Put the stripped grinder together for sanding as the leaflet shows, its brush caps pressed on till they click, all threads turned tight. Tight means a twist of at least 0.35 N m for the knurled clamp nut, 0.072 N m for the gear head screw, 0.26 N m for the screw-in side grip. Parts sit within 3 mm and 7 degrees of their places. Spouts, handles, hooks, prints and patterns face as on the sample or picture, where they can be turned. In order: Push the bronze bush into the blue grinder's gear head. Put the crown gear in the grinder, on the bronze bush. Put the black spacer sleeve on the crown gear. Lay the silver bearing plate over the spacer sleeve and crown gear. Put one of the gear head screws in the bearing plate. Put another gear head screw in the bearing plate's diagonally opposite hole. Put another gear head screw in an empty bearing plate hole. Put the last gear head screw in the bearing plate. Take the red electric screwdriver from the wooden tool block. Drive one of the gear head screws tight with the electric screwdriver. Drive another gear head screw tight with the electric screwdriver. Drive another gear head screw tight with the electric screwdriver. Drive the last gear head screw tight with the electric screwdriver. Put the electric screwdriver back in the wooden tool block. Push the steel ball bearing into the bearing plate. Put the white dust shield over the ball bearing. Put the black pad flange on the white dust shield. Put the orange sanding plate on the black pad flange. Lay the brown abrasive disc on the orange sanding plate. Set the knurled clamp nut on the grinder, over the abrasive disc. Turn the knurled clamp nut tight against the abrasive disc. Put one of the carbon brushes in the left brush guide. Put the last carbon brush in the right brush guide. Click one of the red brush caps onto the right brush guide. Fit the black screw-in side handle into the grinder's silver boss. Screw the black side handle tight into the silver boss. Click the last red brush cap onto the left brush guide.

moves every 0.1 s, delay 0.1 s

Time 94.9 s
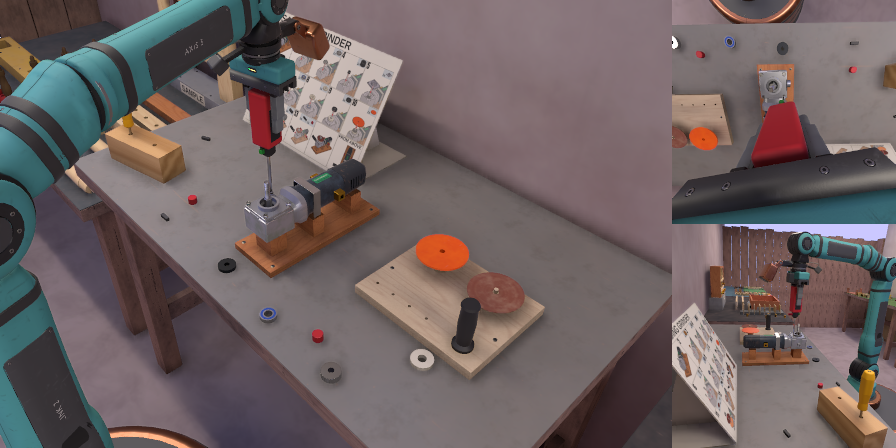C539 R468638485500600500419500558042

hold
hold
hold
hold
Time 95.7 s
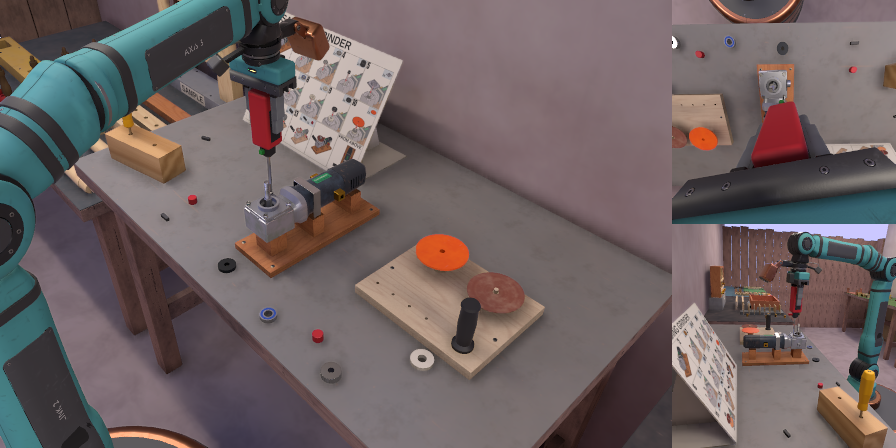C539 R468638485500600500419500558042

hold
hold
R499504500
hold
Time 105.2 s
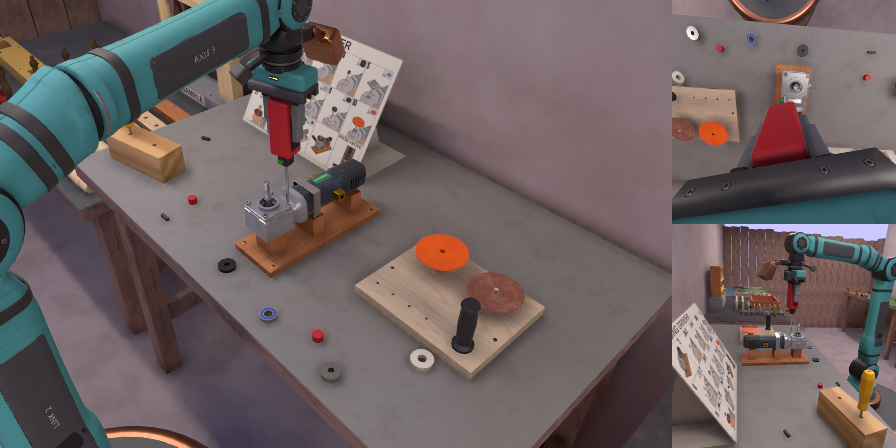C539 R476635474500600500414500551042

R472494474500507500500
R473498475500507500500
R481502483
R489505491
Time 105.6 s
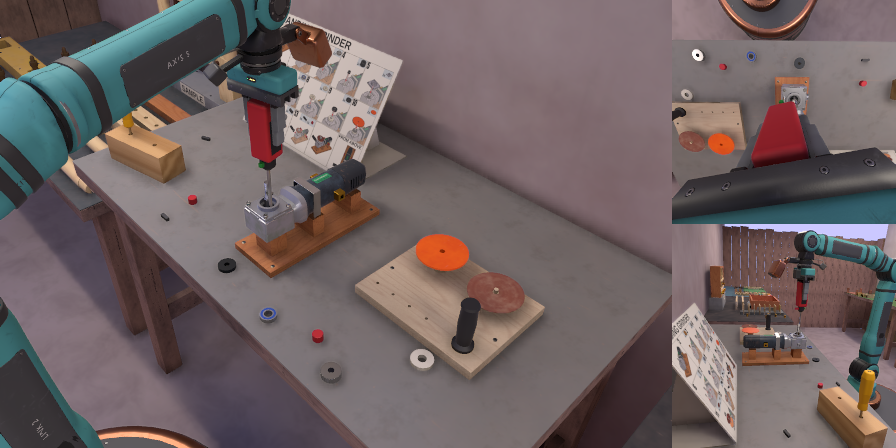C539 R468634467500600500418500558042

R496508497
R499508499
R499508499
R499507499
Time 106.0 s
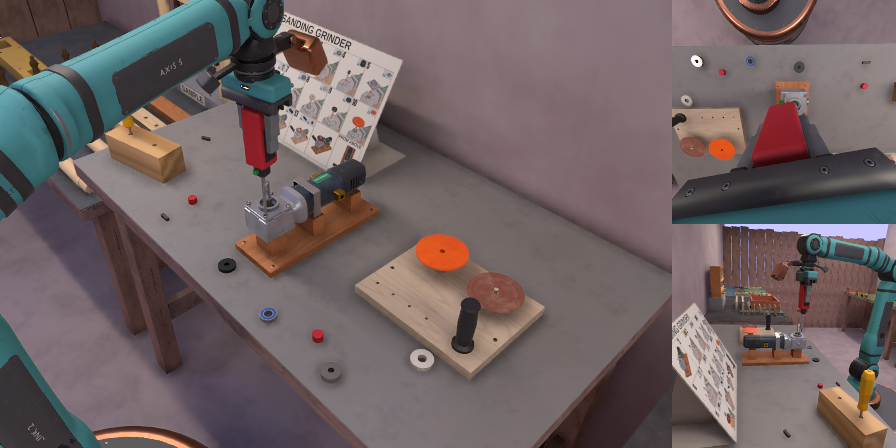C539 R467637466500600500419500558042

R499505499
hold
hold
hold
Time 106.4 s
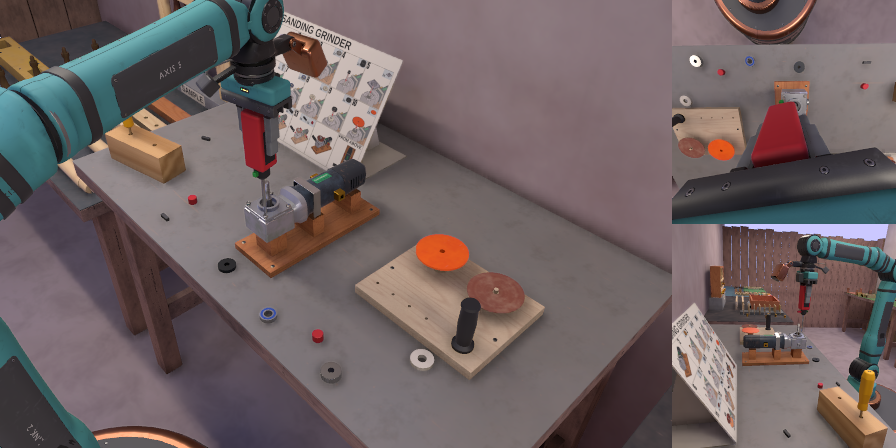C539 R467637466500600500418500558042

hold
hold
hold
hold
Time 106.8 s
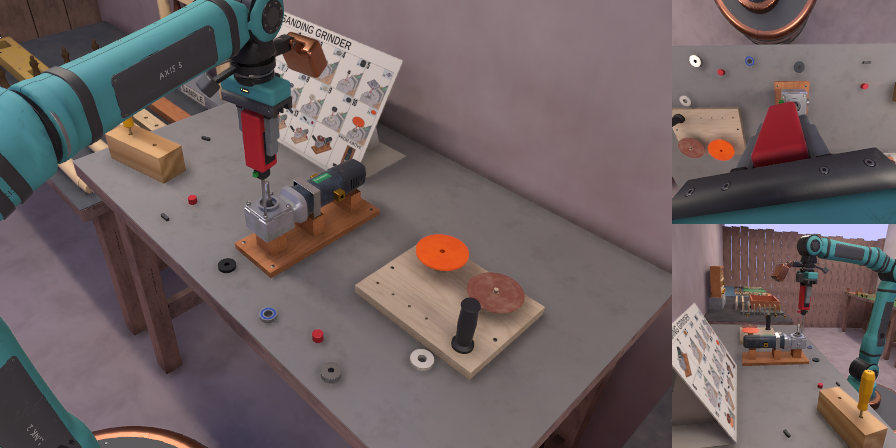C539 R467637466500600500418500558042

R500505500
hold
hold
hold
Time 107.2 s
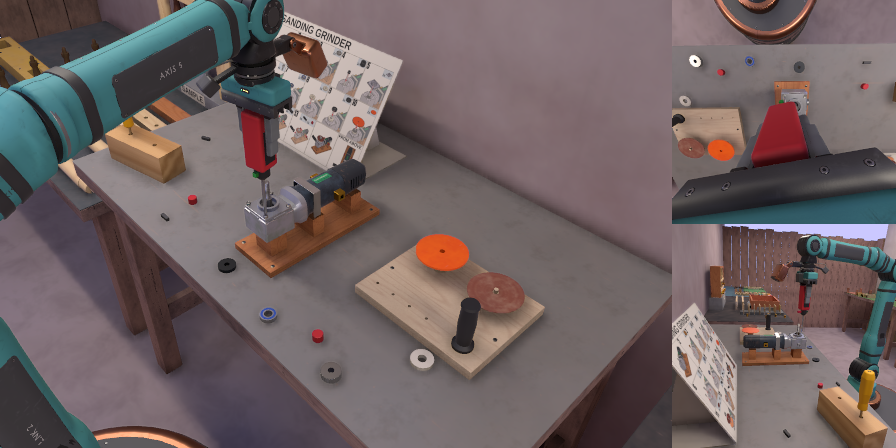C539 R467638466500600500418500558042

hold
hold
hold
hold
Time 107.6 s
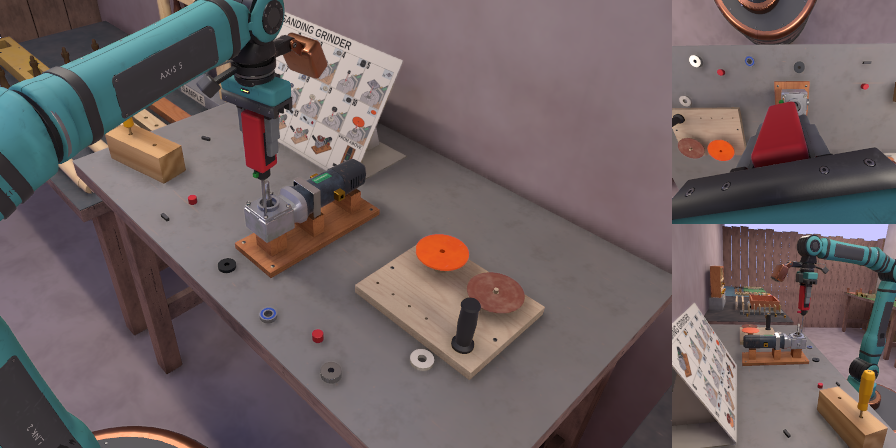C539 R467638466500600500418500558042

hold
R499505500
hold
hold
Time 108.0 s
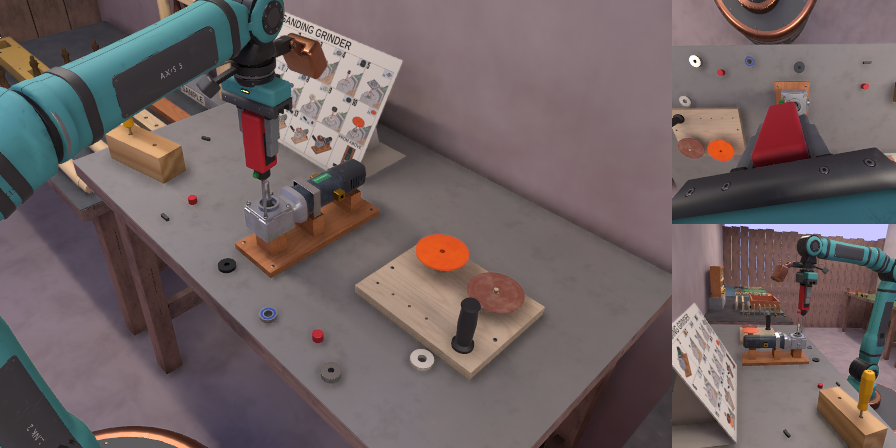C539 R467638466500600500418500558042

hold
hold
hold
hold
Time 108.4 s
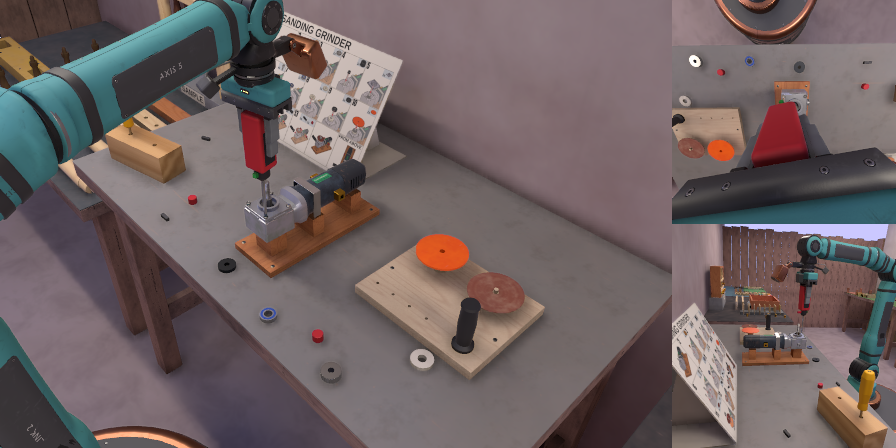C539 R467638466500600500418500558042

R500504499
hold
hold
hold
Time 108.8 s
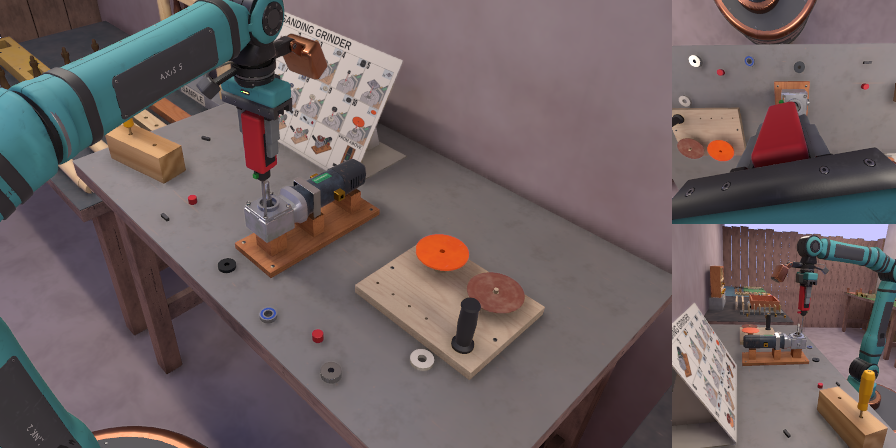C539 R467638466500600500418500558042

hold
hold
hold
hold
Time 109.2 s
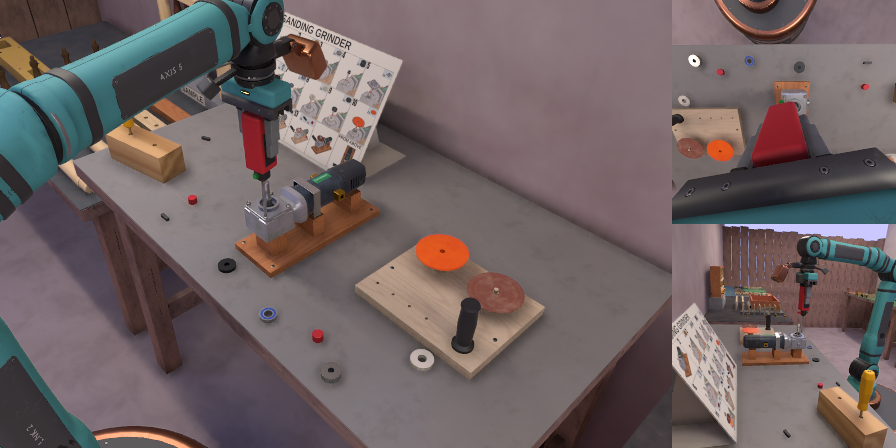C539 R467638466500600500418500557042

hold
hold
hold
R500504500
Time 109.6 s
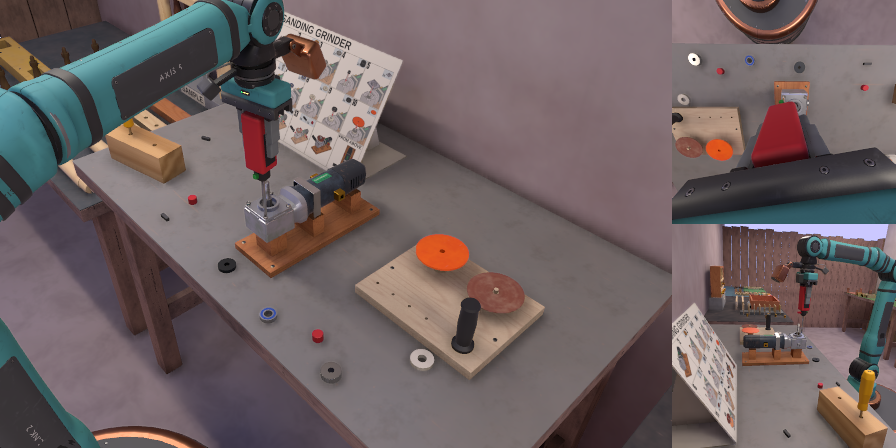C539 R467638466500600501417500556042

hold
hold
R500503500500500500500
R499501500500497500500
R499500500500496500500
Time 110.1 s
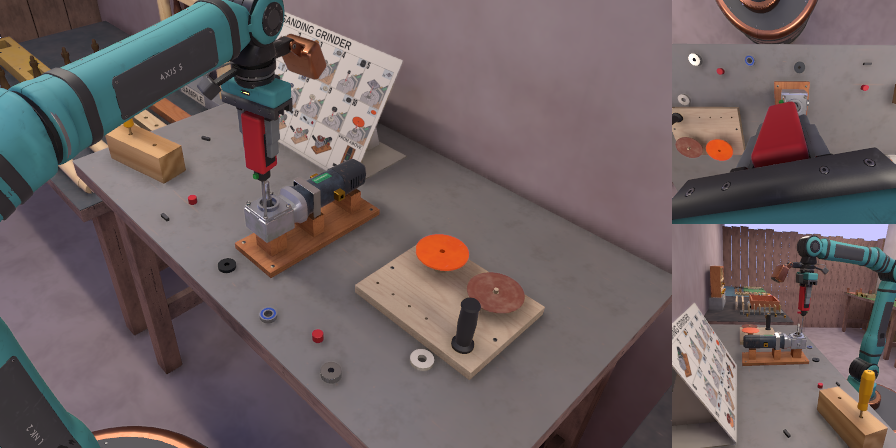C539 R467638466500600500417500556042

R499498500500495500500
R499492500500496500500
R497485502500498500500
R489483511500502500500
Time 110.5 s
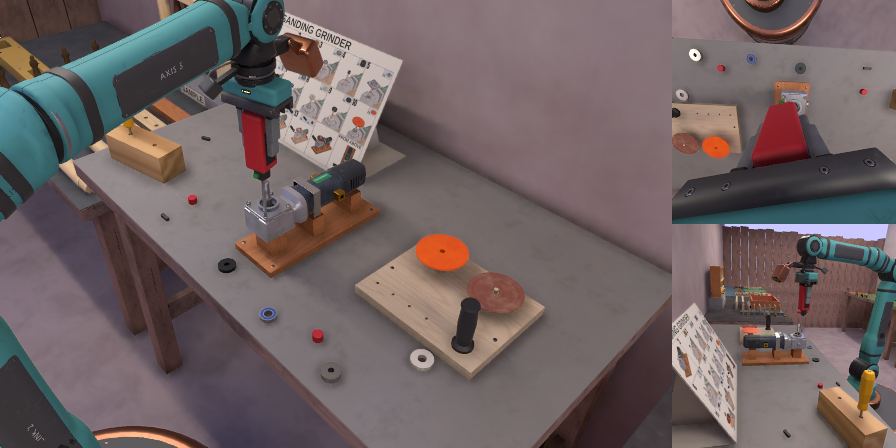C539 R467637466500600500415500552042

R480487521500504500500
R475494526500506500500
R476498526500505500500
R483503517500504500500
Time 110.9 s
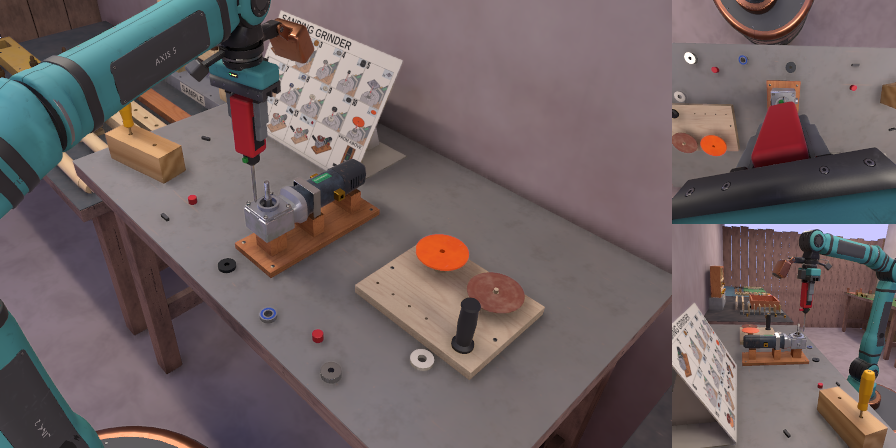C539 R460634474500600500418500557042

R491506509
R496507502
R498508500
R499508499
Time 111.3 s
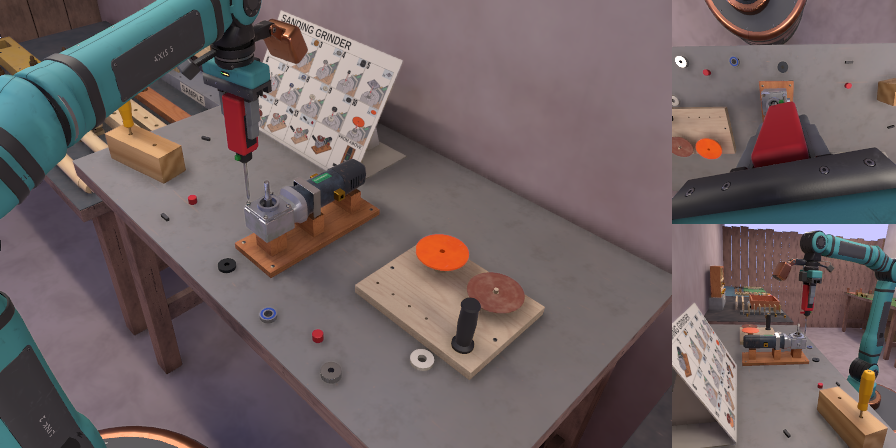C539 R458636476500600500419500558042

R499508499
hold
hold
hold
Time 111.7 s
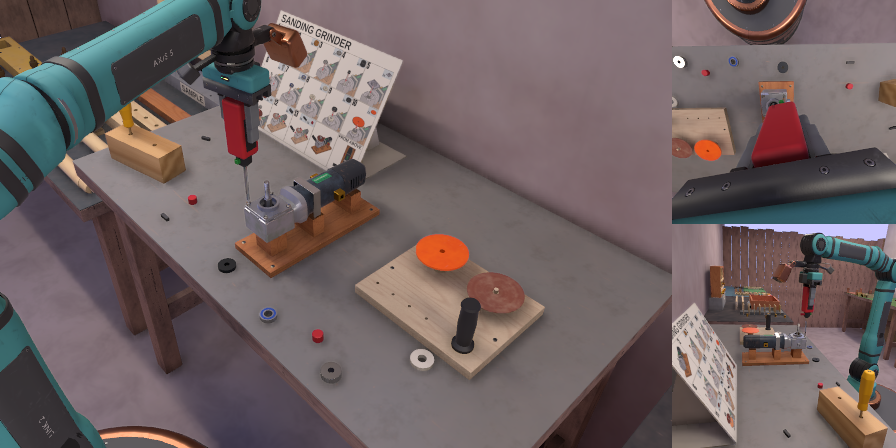C539 R458637476500600500419500558042

hold
R500504500
hold
hold
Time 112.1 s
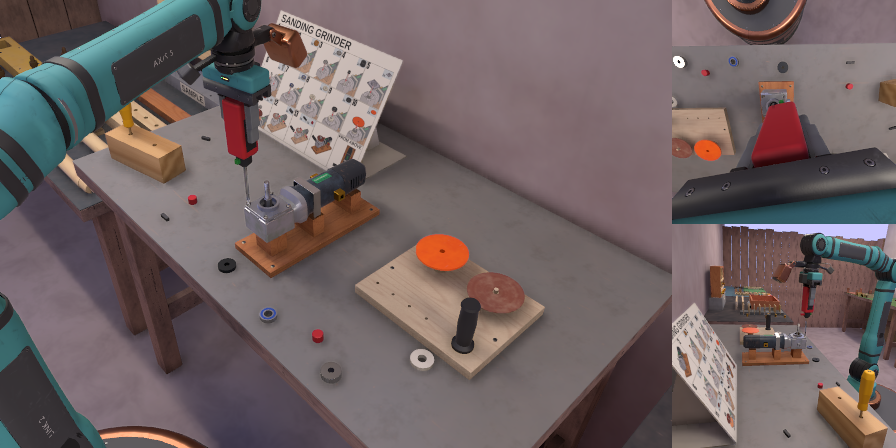C539 R458637476500600500419500558042

hold
R499504500
hold
hold
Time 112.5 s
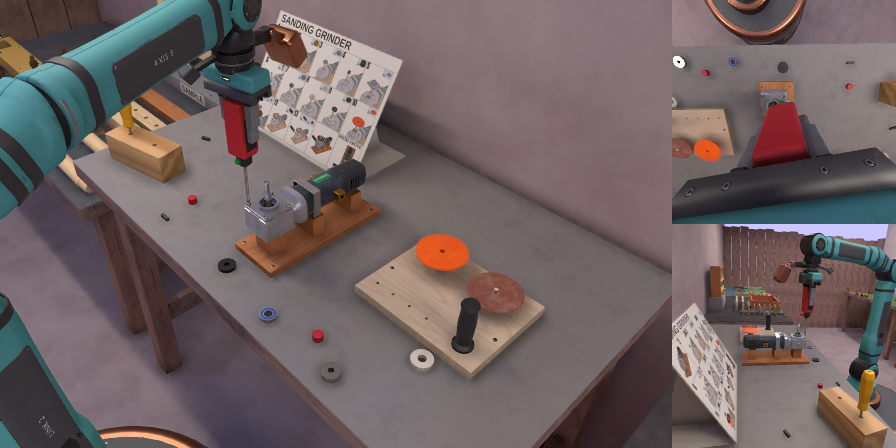C539 R458637476500600500419500558042

R500504500
hold
hold
R499505500
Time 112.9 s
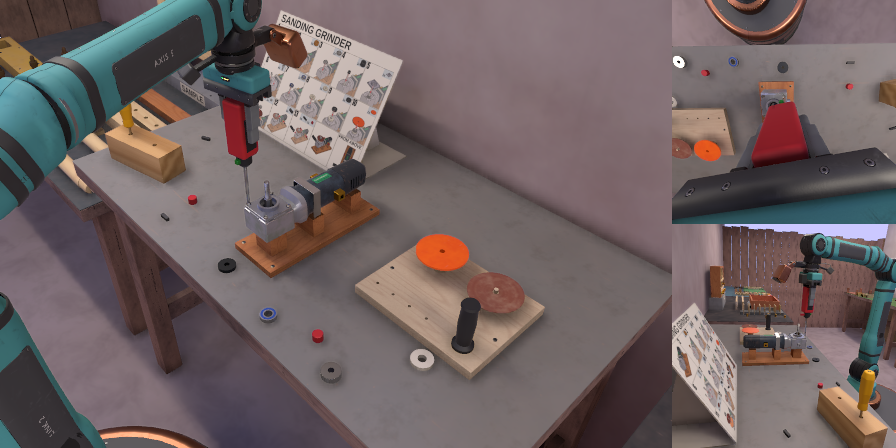C539 R458638476500600500419500558042

hold
hold
hold
hold
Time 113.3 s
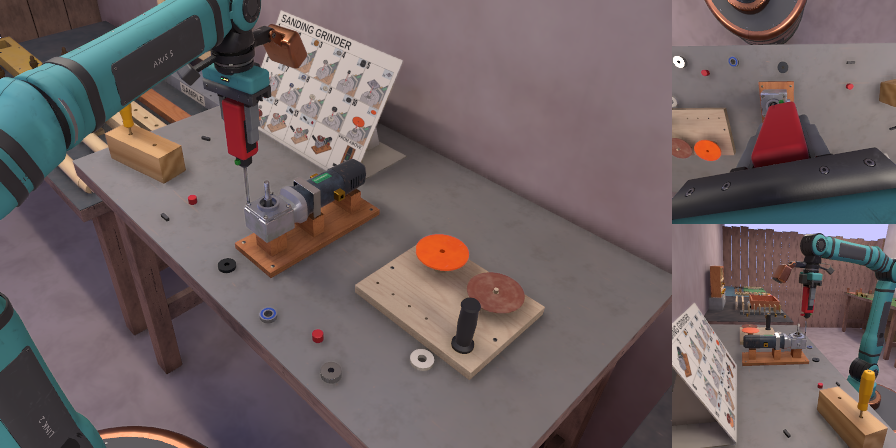C539 R458638476500600500419501558042

hold
hold
hold
R500505500
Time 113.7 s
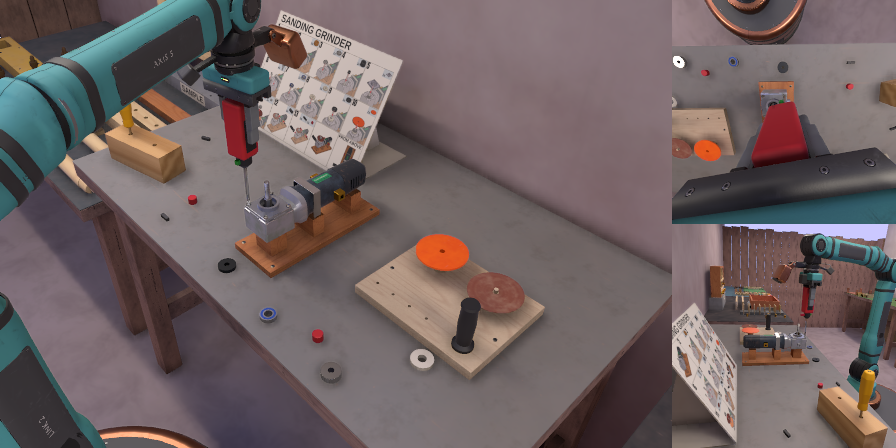C539 R458638476500600500419501558042

hold
hold
hold
hold
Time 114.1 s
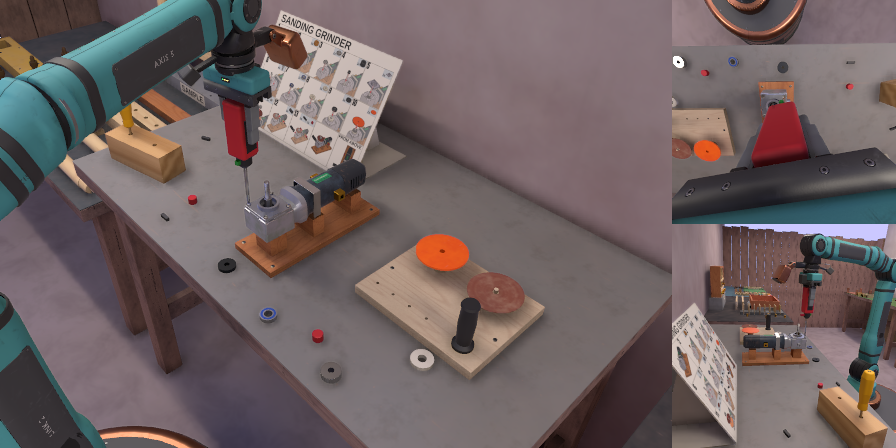C539 R458638476500600500419500558042

hold
hold
hold
hold
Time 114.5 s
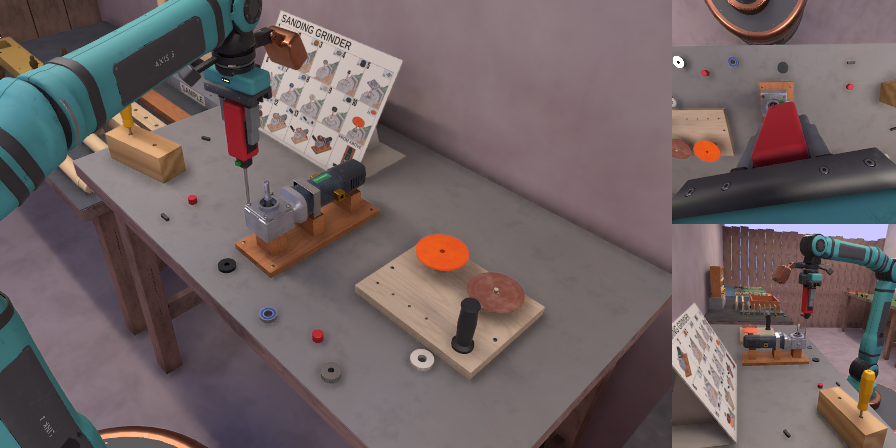C539 R458638476500600499419500558042

hold
hold
hold
hold
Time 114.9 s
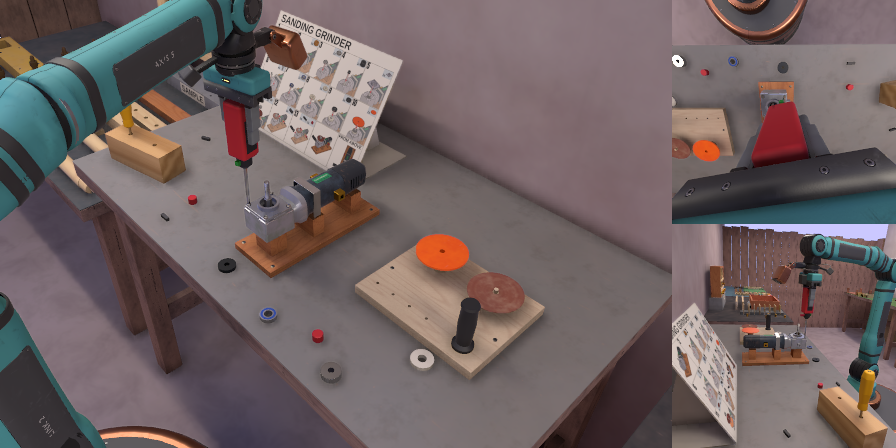C539 R458638476500600500418500557042

hold
hold
hold
hold
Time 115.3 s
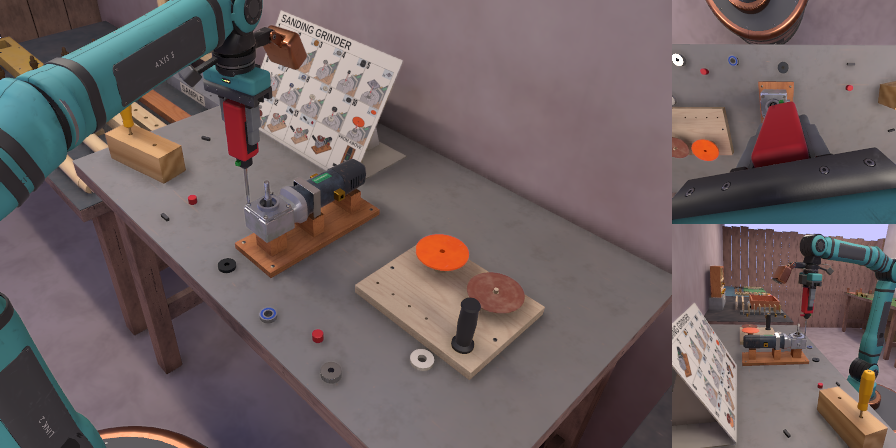C539 R458638476500600500418500557042

hold
R499502500501499500500
R499501500501497500500
R499500500501495500500
R499497500501495500500
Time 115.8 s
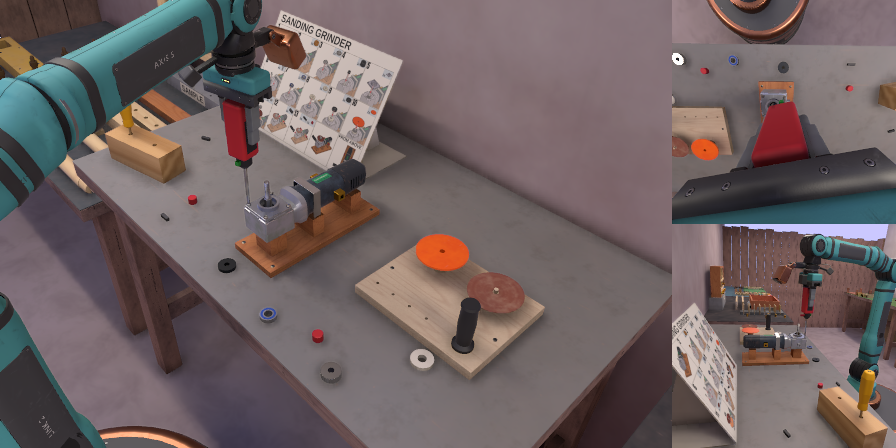C539 R458638476500600500417500556042

R499486500501496500500
R497475502
R490469510
R480472521500501500500
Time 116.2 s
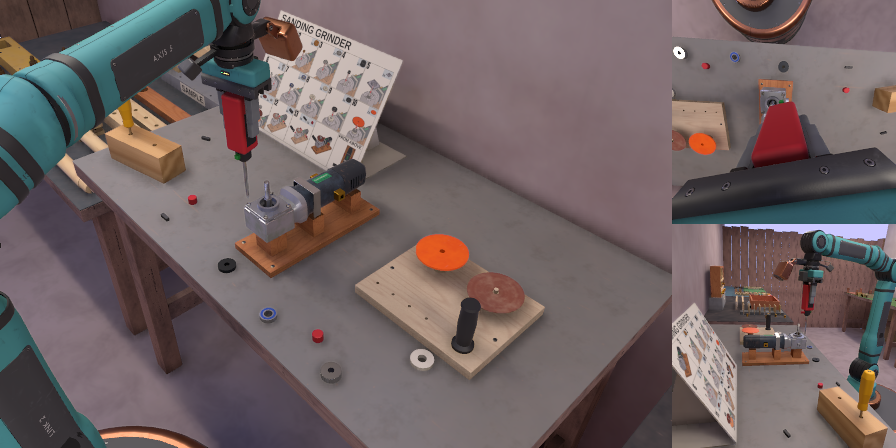C539 R458634477500600500415500552042

R468482536
R458492546
R453501552500501500500
R451507553500502500500
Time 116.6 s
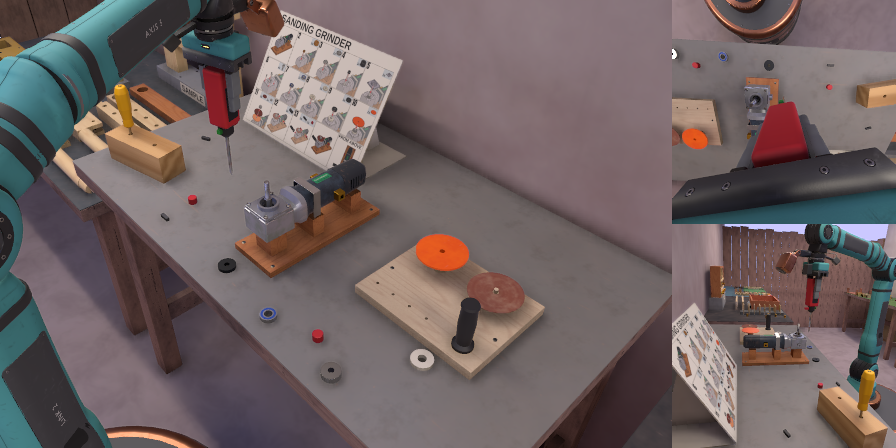C539 R447628489500600500415500553042

R451511554
R451513554501502500500
R451514554
R452516553501502500500
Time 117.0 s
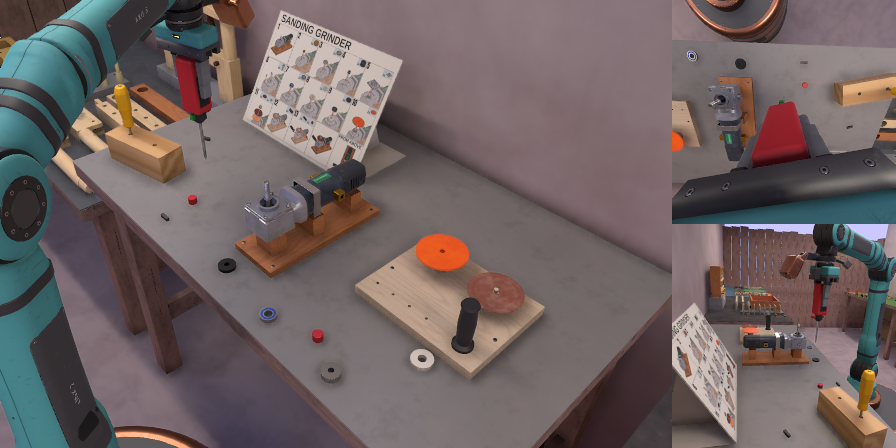C539 R432632507501600500416501554042

R452518553
R452518553
R452519552500502501500
R453519552
